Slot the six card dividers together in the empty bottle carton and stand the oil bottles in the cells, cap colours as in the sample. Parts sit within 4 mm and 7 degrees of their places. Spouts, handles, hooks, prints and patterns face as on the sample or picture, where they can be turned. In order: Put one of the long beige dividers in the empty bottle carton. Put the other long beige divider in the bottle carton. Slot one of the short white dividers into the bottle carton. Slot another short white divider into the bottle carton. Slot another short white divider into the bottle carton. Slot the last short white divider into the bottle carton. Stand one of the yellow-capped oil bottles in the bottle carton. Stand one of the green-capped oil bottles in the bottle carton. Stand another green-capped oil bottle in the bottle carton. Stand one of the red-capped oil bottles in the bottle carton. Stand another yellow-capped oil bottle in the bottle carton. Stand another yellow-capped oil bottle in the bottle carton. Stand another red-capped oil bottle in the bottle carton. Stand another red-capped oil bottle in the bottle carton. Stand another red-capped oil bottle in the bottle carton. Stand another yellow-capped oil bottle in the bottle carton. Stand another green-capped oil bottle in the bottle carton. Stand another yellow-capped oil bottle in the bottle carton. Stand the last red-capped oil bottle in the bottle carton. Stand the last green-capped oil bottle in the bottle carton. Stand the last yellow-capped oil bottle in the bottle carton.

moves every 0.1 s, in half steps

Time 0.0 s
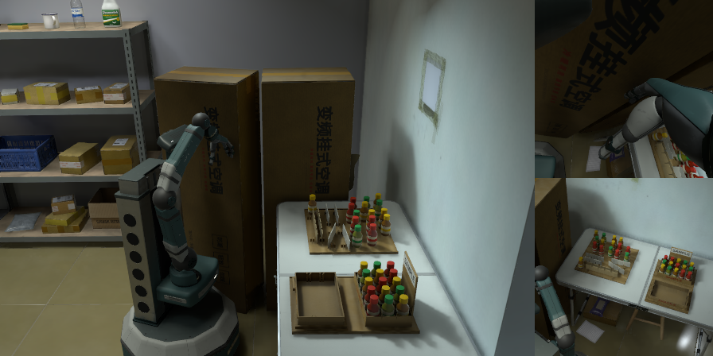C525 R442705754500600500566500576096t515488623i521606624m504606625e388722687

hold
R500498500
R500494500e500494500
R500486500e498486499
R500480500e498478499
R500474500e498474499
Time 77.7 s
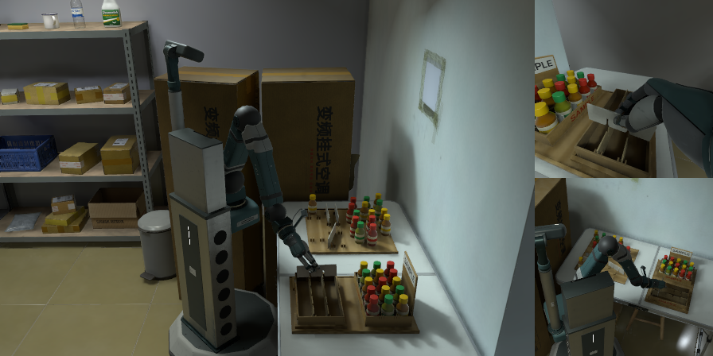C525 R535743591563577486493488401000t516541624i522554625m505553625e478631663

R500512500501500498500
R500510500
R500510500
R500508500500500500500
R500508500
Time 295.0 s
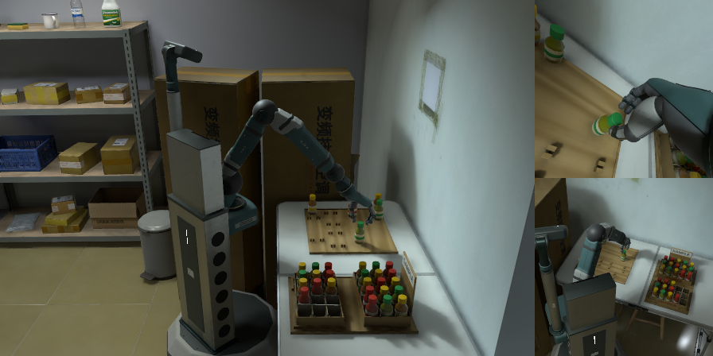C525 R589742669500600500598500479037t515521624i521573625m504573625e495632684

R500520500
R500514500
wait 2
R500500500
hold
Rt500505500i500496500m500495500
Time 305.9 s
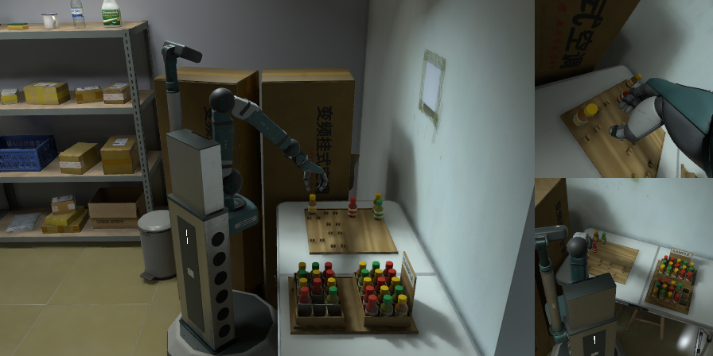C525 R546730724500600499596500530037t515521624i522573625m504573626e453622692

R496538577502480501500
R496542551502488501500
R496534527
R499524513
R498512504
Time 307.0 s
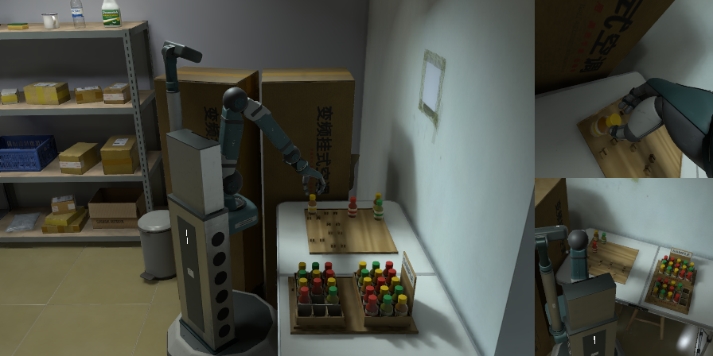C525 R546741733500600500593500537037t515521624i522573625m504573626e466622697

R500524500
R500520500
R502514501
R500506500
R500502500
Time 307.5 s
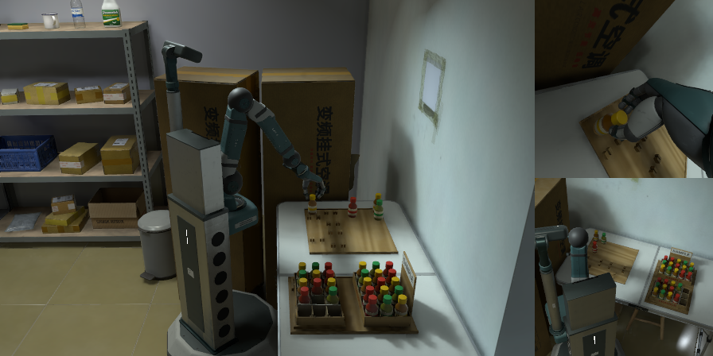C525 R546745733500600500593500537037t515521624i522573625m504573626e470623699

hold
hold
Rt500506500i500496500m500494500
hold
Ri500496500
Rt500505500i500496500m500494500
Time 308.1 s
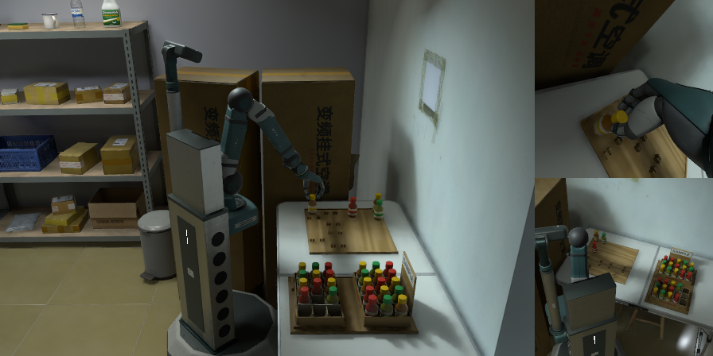C525 R546745733500600500593500537027t515526624i522569625m504567626e470623699

Rt500504500i500496500m500494500
Rt500504500i500496500m500494500
Rt500501500i500496500m500499499
Rt500499500i500495500
Rt500503499i499499500m500497499
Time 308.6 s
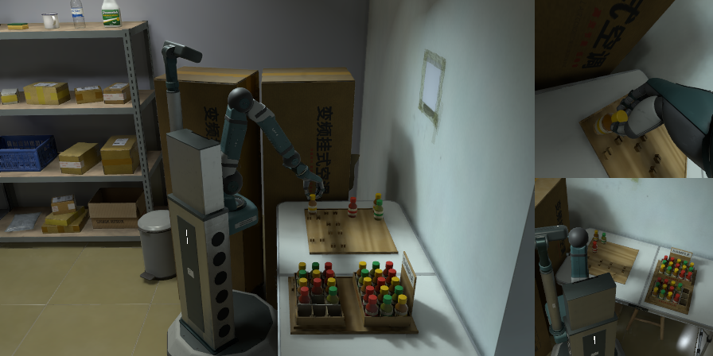C525 R546745733500600500593500537021t515527625i522564626m504564625e470623699

Rt500508498i499498499m500496499
Rt501510498
Ri500497499
R500492500t500508498i500496499m501496499
R500480500
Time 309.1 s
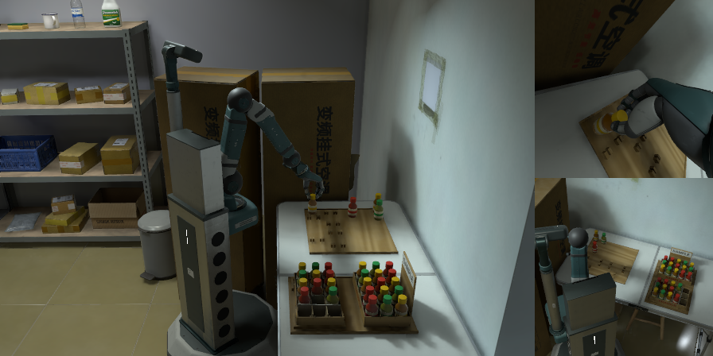C525 R546744733500600500593500537019t516529624i521565625m504563626e470623699

R501458498
R501430494500502500500
R499412482500506500500t500509498i500495499
R501404465500510500500m500495498
R503412444500516500500t500510497i500494498
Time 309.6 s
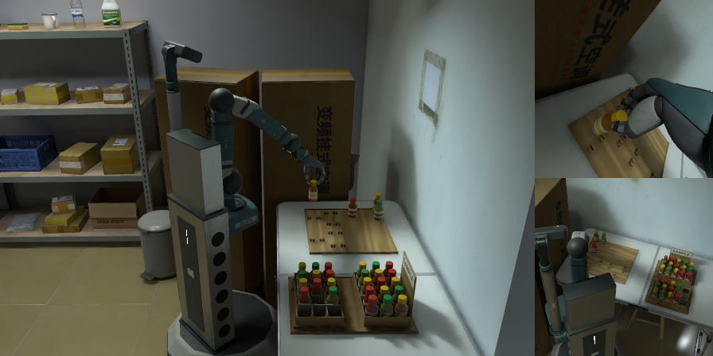C525 R546723728500600500595500531019t516529624i521564625m504563626e453622692

R504428423500522500500
R508448409500526500500
R512466402497528501500m500495498
R513482394497530501500
R512492387498532499500
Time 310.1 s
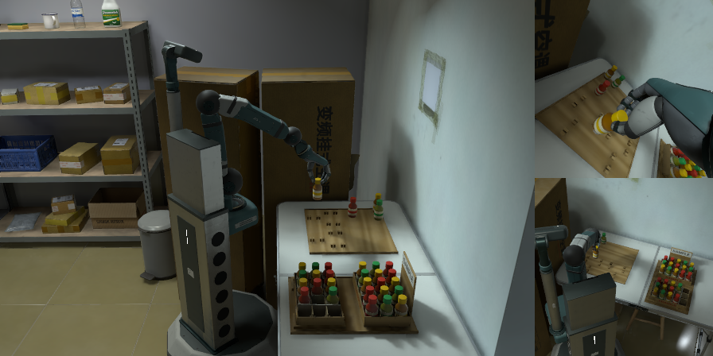C525 R549712703500600501600500506019t516529624i522564625m504562625e440623691

R505498383498534499500
R499500381498534499500
R495502381497534501500
R491502379499534502500
R491502379497534501500
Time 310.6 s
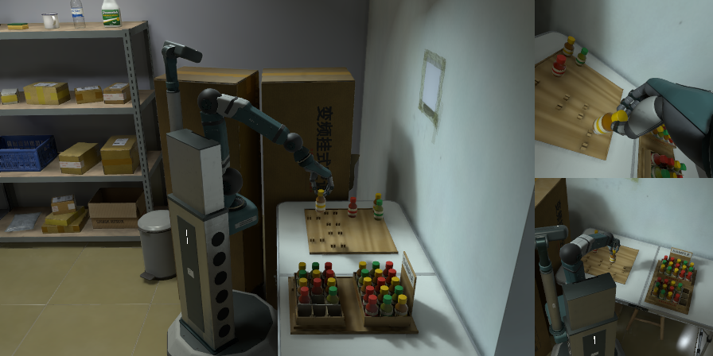C525 R548712673500600501597500474019t516529624i522564625m504562625e441623696

R493502380498532499500
R493502380498532499500
R491502379497530501500
R488502378497528501500
R485502379498528499500
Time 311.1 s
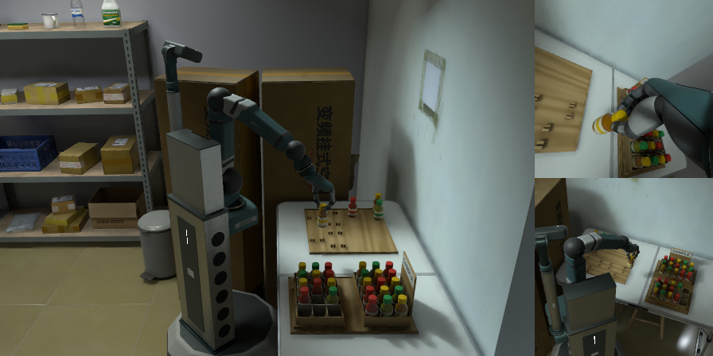C525 R547712643500600501586500448019t516529624i522564625m504562625e451622695

R484502381498528499500
R483502382498526499500
R481502382497524501500
R480502381499522502500
R479502383500522500500
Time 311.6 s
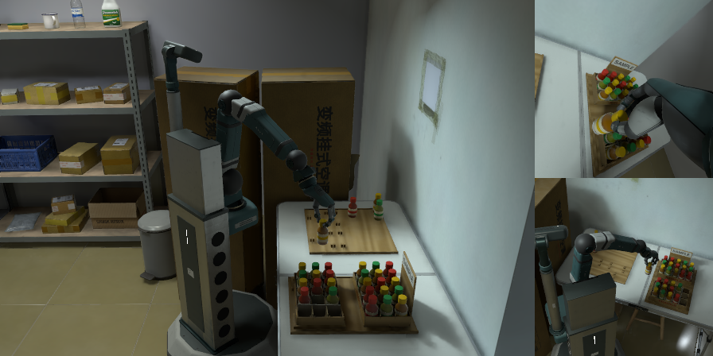C525 R544712612500600501571501430019t516529624i522564625m504562625e462622687

R481502383498522499500
R480502385498520499500
R478504384497518501500
R478504384497516501500
R478502384498516499500
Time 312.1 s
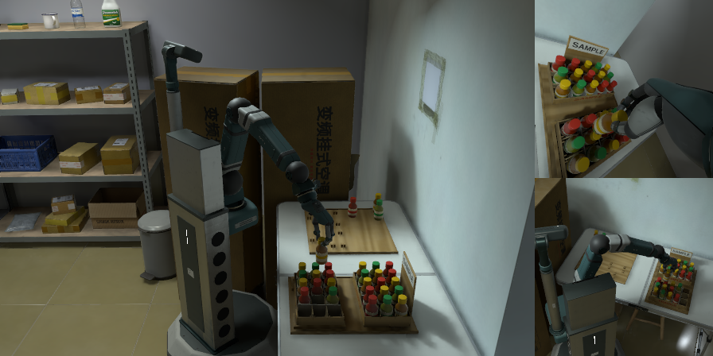C525 R539712582500600500558500419019t516529624i522564625m504562625e471626672

R479508392498516499500
R480518405498514499500i499496499m501494498
R484530425498510499500
R488546449
R492556470499502502500
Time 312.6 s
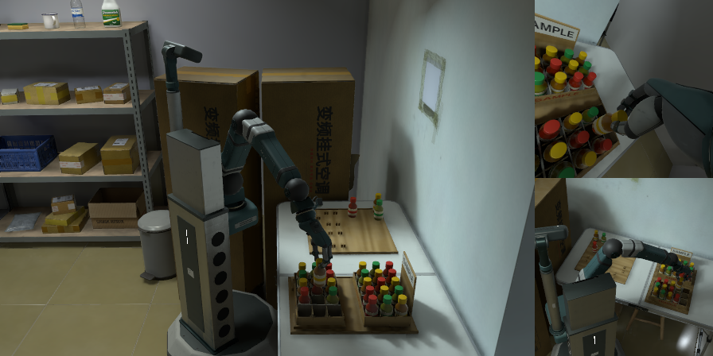C525 R536718563500600500551500414019t516529624i521564625m504562625e476633657

R495560487500502500500
R497552497
R500536500
R500520500
hold
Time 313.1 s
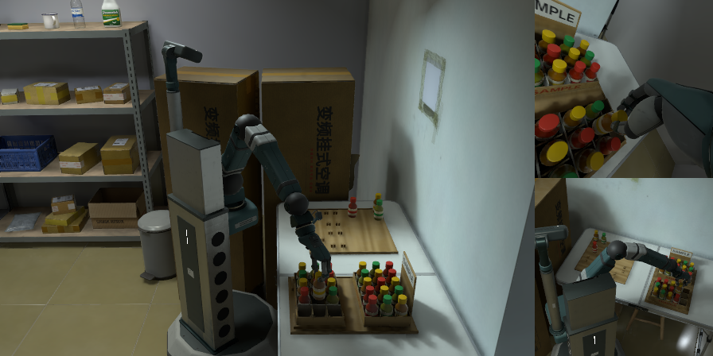C525 R536730561500600500550500413019t516529624i521564625m504562625e479636652

hold
hold
R499502502498498499500
R499504502497498501500
R500506500497496501500
R500506500497496501500
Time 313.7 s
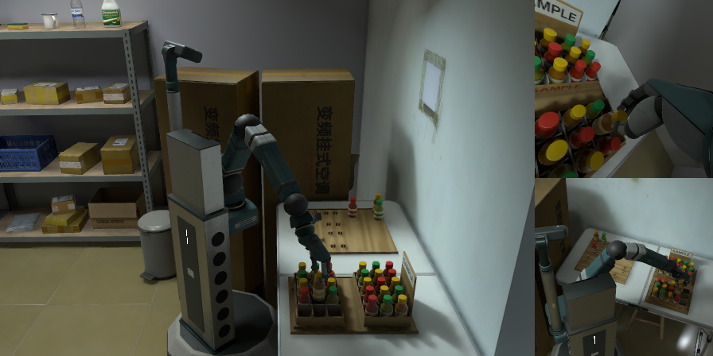C525 R535731561500600499551499414019t516529624i521564625m504562625e479636652

R499506502497496501500
R499506502497496501500
R500508500497496501500
R500512500
R500522500
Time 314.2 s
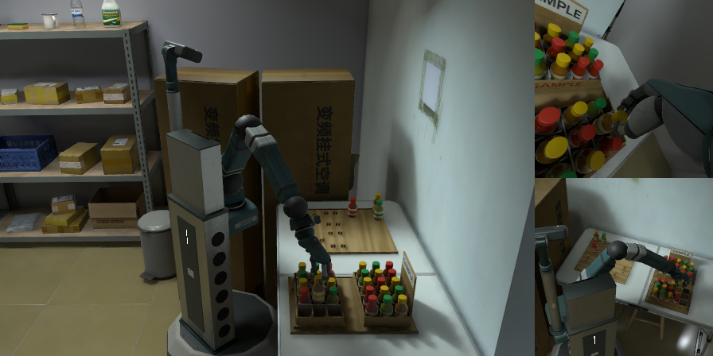C525 R535733561499600496554498416019t516529624i521564625m504562625e479636651

R500534500t499510498i500495499m500493497
R500542500
R500540500
R499530502
R500518500
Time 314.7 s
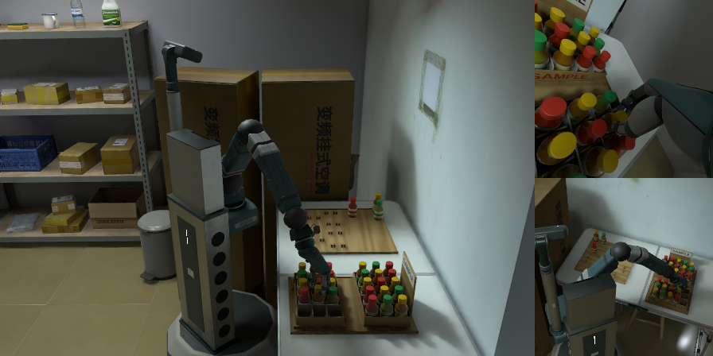C525 R535743561498600496554498416019t515529625i521564625m504562625e481639648

R500508500
R500502500
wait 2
Rt500505499i500498500m500497499
Rt500499500i500499500m500499500
Rt500498500i500502500m500502500
Rt500496500i500504500m500504500
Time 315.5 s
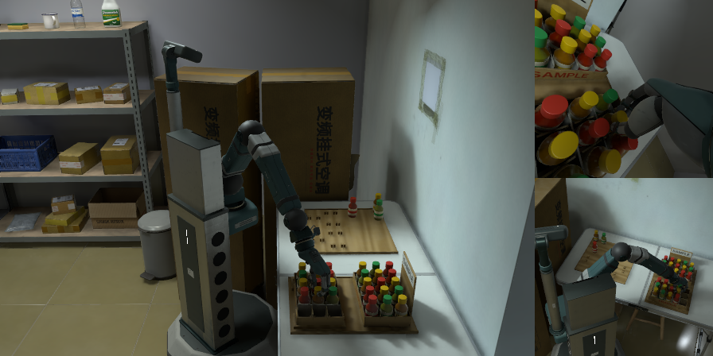C525 R535744561499600496554497416022t515527625i521565625m504563625e482640647

Rt500492500i500510500m500510500
Rt500493500m500511500
Rt500496500i500505500m500507500
hold
Rm501500500
hold
R500494500
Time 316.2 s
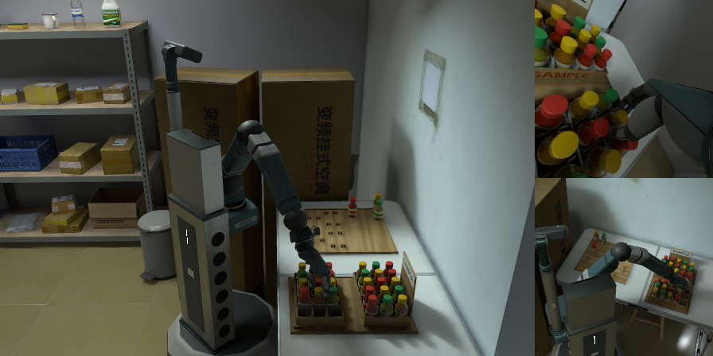C525 R535744561499600496554498416038t515520625i521573625m504574625e482640647

R500480500m500499500
R502464505500498500500
R505450513499496502500
R511444534499494502500
R521450560500490500500
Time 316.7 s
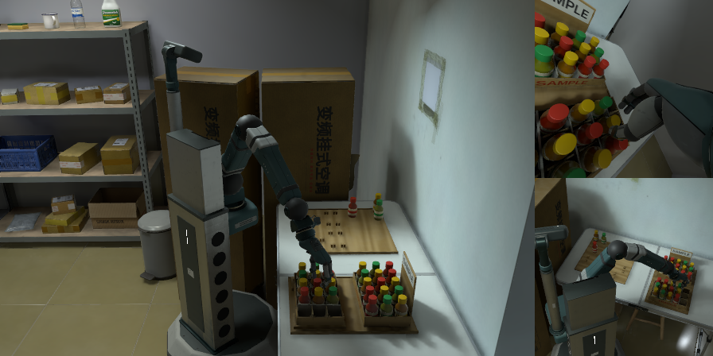C525 R536734565498600496556497417037t515520625i521573625m504573625e479635653

R530460584499484502500
R535474597499482502500
R537484602499480502500
R540492606499478502500
R541498607501476503500
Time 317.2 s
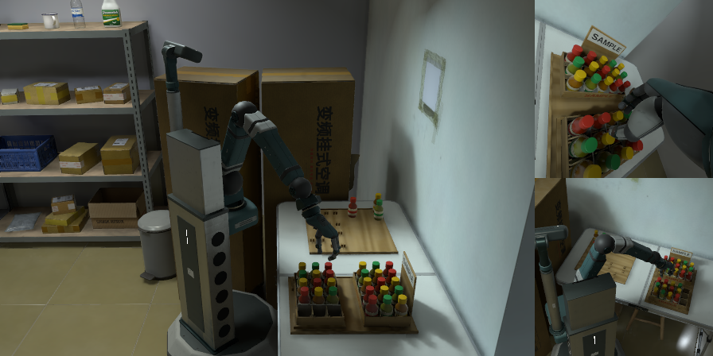C525 R545727591498600494570497429037t515520625i521573625m504573625e475628669

R541500607501476503500
R541500609499474502500
R542500611499472502500
R542500611499472502500
R542500609499472502500
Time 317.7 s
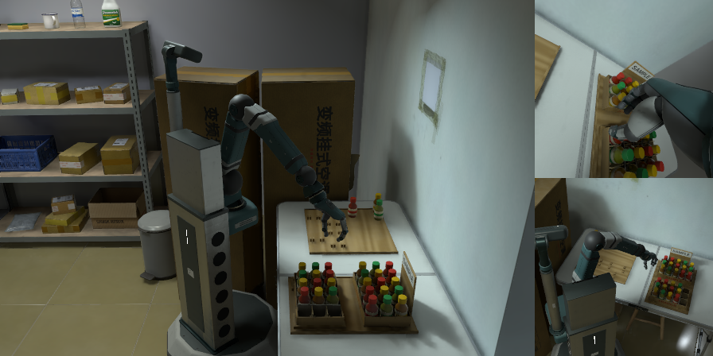C525 R555727619497600491586498448037t515520625i521573625m504573625e472624680

R542500609499470502500
R542502611499470502500
R541502613499470502500
R543500614497468501500
R543500614497468501500
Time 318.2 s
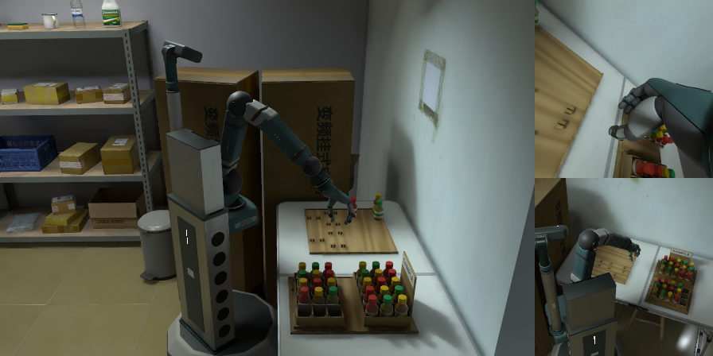C525 R564727648498599488597498475037t515520625i521573625m504573625e471623686

R541500613499468502500
R541500613499468502500
R541500613498470499500
R540500615498470499500
R540500615498470499500
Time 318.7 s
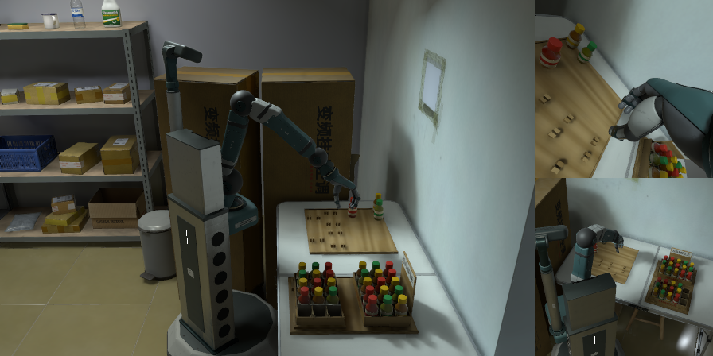C525 R574727677501599485600499504037t515520625i521573625m504573625e474624690

R541502613498470499500
R538502614500472500500
R538504614500474500500
R538508614500474500500
R536516609498476499500
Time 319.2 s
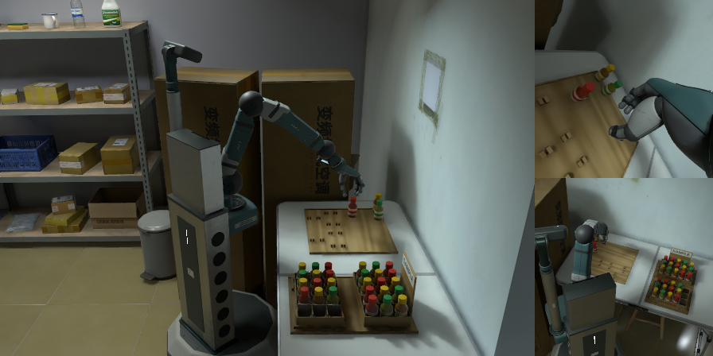C525 R583727703505599484596500528037t515520625i521573625m504573625e482626695

R533524601498478499500
R528532583500482500500
R519542559501488498500
R510540535501494498500
R504530515
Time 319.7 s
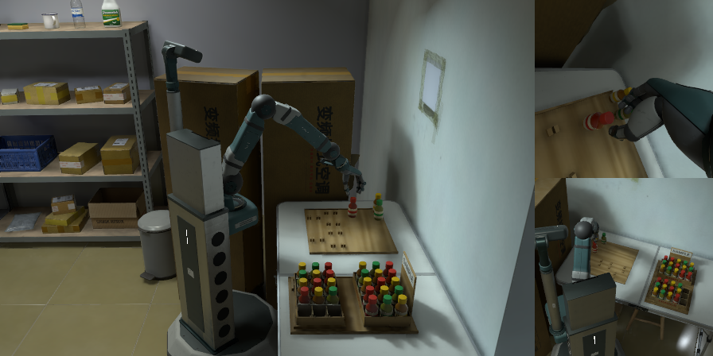C525 R591737724508598484590500543037t515520625i521573625m504573625e493631701

R500518504
R499508502
hold
hold
R502508501
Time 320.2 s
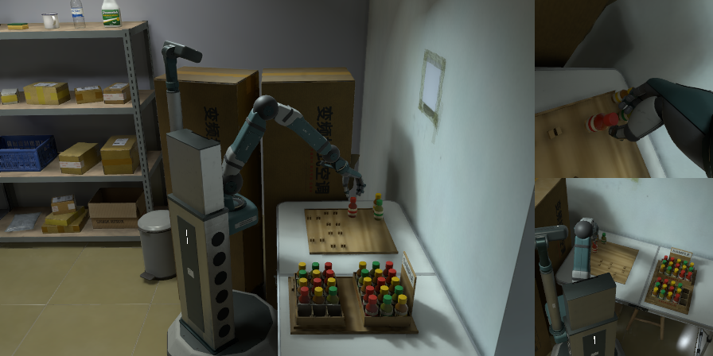C525 R591739725508598484590500543037t515520625i521573625m504573625e495632702

R501516503
R501522503
R500524500
R500520500
R500514500
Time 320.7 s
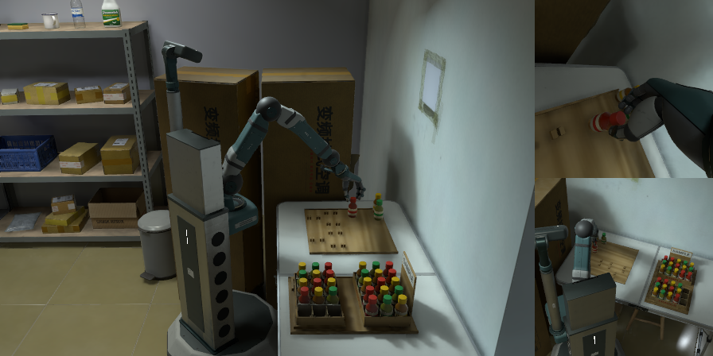C525 R591744725508598484590500543037t515520625i521573625m504573625e498634702

hold
hold
hold
Rt500506500i500495500m500495500
hold
Rt500506500i500495500m500495500
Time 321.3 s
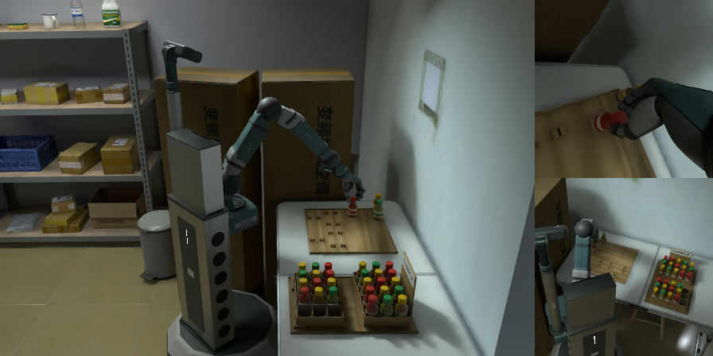C525 R591745725508598484590500543030t515524625i521570626m504569626e498634703

Rt500506500i500495500m500495500
Rt500505500i500495500m500495500
Rt500505500i500495500m500495500
Rt500500499i500499500m500494500
Rt500505498i500497499m500499499
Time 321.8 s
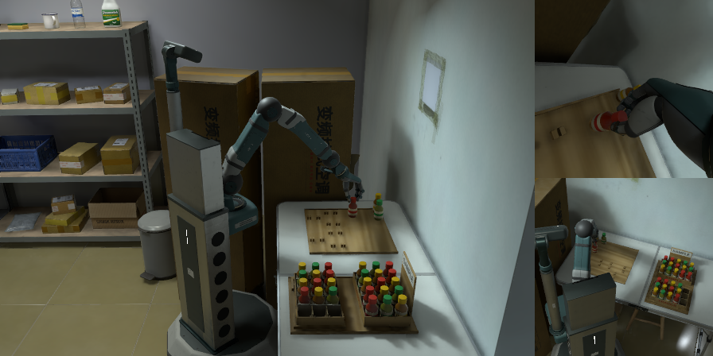C525 R591745725508598484590500543021t515528625i522565626m504563626e498634703

Rt501509497i499495498m500499498
Rt501511498
R500492500t501509498m500498499
R500480500t500508498
R499456497
